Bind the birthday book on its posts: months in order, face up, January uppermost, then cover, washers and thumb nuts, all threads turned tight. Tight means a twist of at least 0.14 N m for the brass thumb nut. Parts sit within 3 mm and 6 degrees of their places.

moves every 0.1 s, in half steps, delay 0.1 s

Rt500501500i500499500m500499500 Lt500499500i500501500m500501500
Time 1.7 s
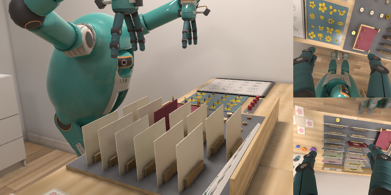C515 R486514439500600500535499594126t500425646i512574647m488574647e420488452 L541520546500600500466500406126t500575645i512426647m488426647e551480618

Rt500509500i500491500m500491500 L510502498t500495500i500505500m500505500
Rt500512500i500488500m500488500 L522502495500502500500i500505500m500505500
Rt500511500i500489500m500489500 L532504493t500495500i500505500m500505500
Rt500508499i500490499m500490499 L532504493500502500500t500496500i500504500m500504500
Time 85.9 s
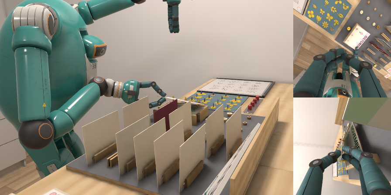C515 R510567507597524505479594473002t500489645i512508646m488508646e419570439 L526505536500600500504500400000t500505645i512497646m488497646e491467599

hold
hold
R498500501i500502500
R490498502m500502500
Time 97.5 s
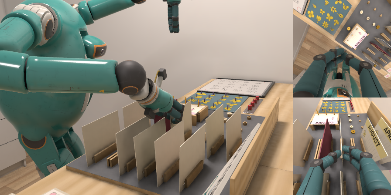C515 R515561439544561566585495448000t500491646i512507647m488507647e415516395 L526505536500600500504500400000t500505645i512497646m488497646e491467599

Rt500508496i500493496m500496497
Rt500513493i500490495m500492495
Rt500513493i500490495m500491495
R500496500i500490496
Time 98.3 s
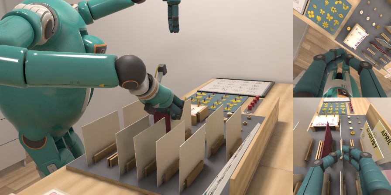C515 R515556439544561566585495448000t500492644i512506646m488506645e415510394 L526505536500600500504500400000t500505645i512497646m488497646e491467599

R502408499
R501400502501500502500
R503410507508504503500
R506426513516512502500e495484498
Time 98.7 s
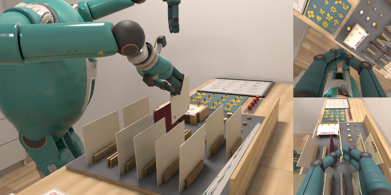C515 R515538439544562566585495448000t500492644i512505646m488506646e415503393 L526505536500600500504500400000t500505645i512497646m488497646e491467599

R510454522529520502500e487504499
R514478531539526504500e486526502
R516496535542530505500
R516504535544530504500
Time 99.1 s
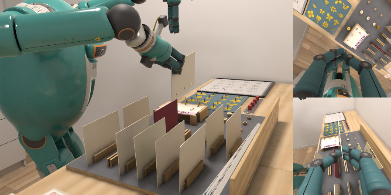C515 R517527444552549570577509437000t500492644i512505646m488506646e413503393 L526506536500600500504500400000t500505645i512497646m488497646e491467599

R514512535544530504500
R515508537544532504500
R515508537544532504500
R514510540544530504500
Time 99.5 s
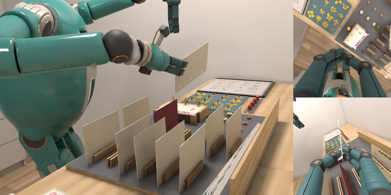C515 R522528453569525568558538428000t500492644i512505646m488506646e409515395 L526505536500600500504500400000t500505645i512497646m488497646e491467599

R515510539544530504500
R517508538545532506500
R515508539545532506500
R514508540544532504500
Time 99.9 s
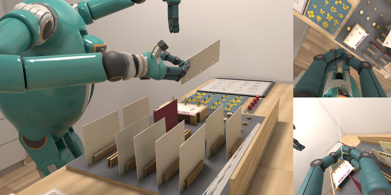C515 R525529460581509558541561432000t500492644i512505646m488506646e410519396 L526505536500600500504500400000t500505645i512497646m488497646e491467599

R514510542542532505500e537544514
R514514546543532507500e544564524
R513520553542532510500e550582539
R511522563541532512500
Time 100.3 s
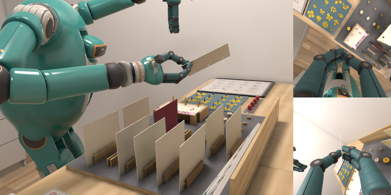C515 R528532469593497537523583449000t500492644i512505646m488506646e417528399 L526506536500600500504500400000t500505645i512497646m488497646e491467599

R504536577539530518500
R499548590533528520500
R491556601524520524500
R480564601514514527500
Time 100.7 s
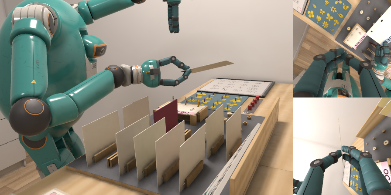C515 R530540486599501515503596472000t500492644i512505646m488506646e429553417 L526505536500600500504500400000t500505645i512497646m488497646e491467599

R462568581510508522500i500491496m500491495
R445568558507506515500e463544559
R435562531
R434552514501500502500
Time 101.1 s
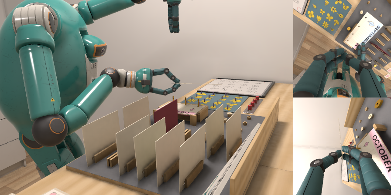C515 R520557505598517507485597481000t500492644i512506646m488506645e425569439 L526506536500600500504500400000t500505645i512497646m488497646e491467599

R449536508
R467524504
R484514503
hold
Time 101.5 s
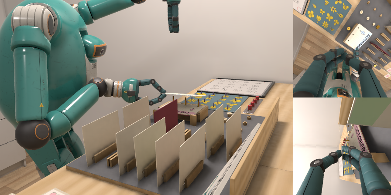C515 R510564507598517508485597481000t500492644i512506646m488506645e416570439 L525505536500600500504500400000t500505645i512497646m488497646e491467599

hold
hold
hold
hold
hold
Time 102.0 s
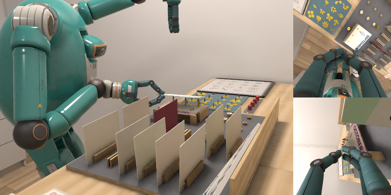C515 R510565507598517508485597481000t500492644i512506646m488506645e416570439 L526505536500600500504500400000t500505645i512497646m488497646e491467599

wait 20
R499504498506500499500i500490496m500492497
R498510496511500500500
R498510496
R499508498499500503500
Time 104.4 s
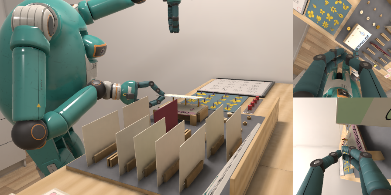C515 R509566506598516508485598485000t500492644i512506646m488507646e414569438 L526505536500600500504500400000t500505645i512497646m488497646e491467599

R501504502490500507500
R501502502486500508500
hold
R500500500496500502500
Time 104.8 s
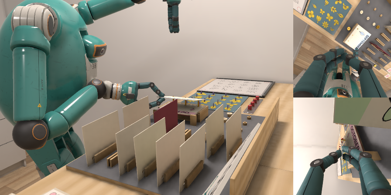C515 R509567506598521507481596480000t500492644i512506646m488506646e416570438 L526505536500600500504500400000t500505645i512497646m488497646e491467599

hold
hold
hold
hold
hold
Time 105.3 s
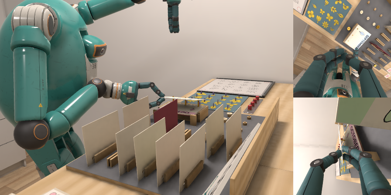C515 R509567506597522507480596479000t500492644i512506647m488506646e416570439 L526505536500600500504500400000t500505645i512497646m488497646e491467599

hold
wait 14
R500496500505500496500
R498492501510500493500
R496490502512500492500
